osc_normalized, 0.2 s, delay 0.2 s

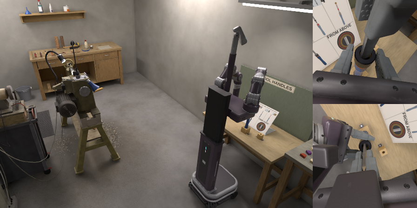R 440 69 368, 5 12 -99, 95 -32 1, 10. L 441 66 274, 54 -62 -57, -76 -65 -1, 47. Base. Camera -1439 -1228 1524, 42 76 -49, 88 -48 0

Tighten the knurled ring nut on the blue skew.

[0.005, -0.008, 0.000, 0.006, 0.006, -0.660, 1.00, 0.000, 0.000, 0.000, 0.000, 0.000, 0.000, 0.00, 0.000, 0.000, 0.000]
